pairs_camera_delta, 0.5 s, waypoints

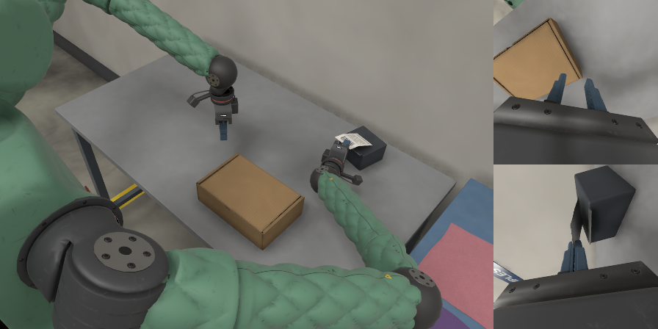R 328 -66 1381, 47 -55 69, -6 76 64, 0. L -72 -100 1270, -1 70 71, -10 -71 70, 36. Base. Camera 1052, 1 -70 -72

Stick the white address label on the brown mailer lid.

R: position x=-1 y=+1 z=+1 rotation rx=-0.1 ry=-0.1 rz=-0.1 grip=-1 | L: position x=+0 y=+0 z=+0 | base forward=+0 left=+0 turn_left=+0.0
